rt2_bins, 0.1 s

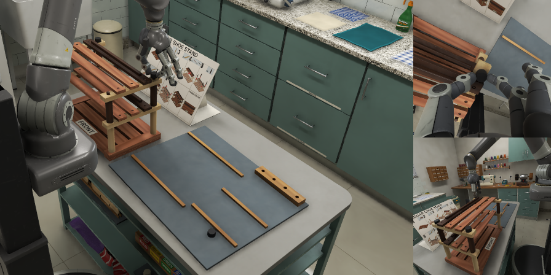R 580 218 324, 0 0 -100, 39 -92 0, 22, tips 0 -25 176, 30 94 177, 0 20 178, -30 94 177. Base. Camera -329 -988 1131, 57 57 -59, 74 -67 8

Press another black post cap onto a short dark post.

0 128 128 127 128 128 128 244 128 128 128 128 128 128 128 128 128 128 128 128 128 128 128
